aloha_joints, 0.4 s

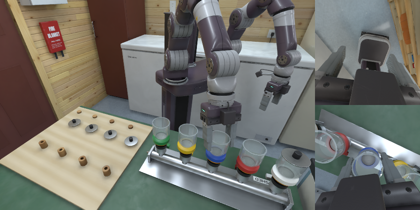R joints 21 14 27 89 1 35 -1, 489 -348 180, 25 -8 -96, -34 -94 -1, 58. L joints -9 15 26 109 0 29 10, 392 134 95, 0 0 -100, 0 -100 0, 94. Torso joints 665. Base. Camera 695 -672 537, -72 42 -54, 51 86 -2
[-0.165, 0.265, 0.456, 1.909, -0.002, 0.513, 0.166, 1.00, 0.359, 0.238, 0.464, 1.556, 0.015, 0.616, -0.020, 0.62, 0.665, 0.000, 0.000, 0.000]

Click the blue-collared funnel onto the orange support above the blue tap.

[-0.166, 0.269, 0.454, 1.904, -0.003, 0.517, 0.169, 1.00, 0.362, 0.259, 0.482, 1.556, 0.018, 0.577, -0.024, 0.52, 0.664, 0.000, 0.000, 0.000]
